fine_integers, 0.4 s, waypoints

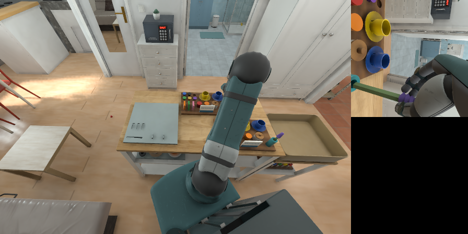R 486 -488 1014, -5 -71 -70, 100 -5 -3, 17, tips 16 30 124, 21 63 125, 4 62 125. Base. Head -24 53. Camera 8 143 1644, 55 -24 -80, -40 -91 0
48646,-48840,101372,18050,17372,-7807,1739,1556,3028,12410,2127,6341,12549,396,6191,12532,0,0,0,-4159,9203

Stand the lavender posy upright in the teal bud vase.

48884,-48917,99232,17868,17257,-7840,285,1533,3314,12340,2117,6275,12515,408,6103,12545,6,0,1,-4159,9203
